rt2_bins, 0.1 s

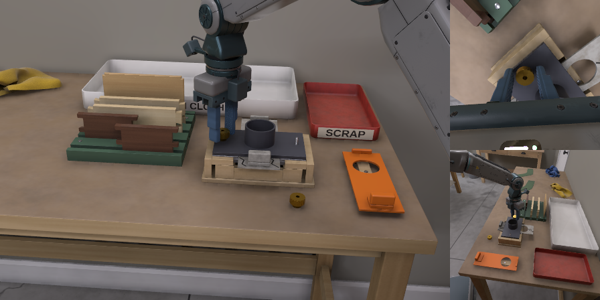R 640 173 77, 2 -1 -100, 54 -84 1, 34. Camera -186 422 496, 84 -26 -47, -29 -96 2

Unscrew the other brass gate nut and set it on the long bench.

0 128 128 128 128 128 165 222
